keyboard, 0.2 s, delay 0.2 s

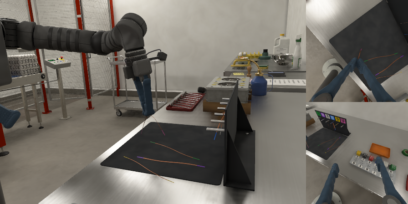R -245 107 336, 76 65 2, 17 -17 -97, 124. L -26 215 733, 15 99 -3, 38 -8 -92, 0. Camera 299, -1 25 97, 100 5 0

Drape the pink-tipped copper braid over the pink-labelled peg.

L> d8 r14 s23 k1 e6 l4
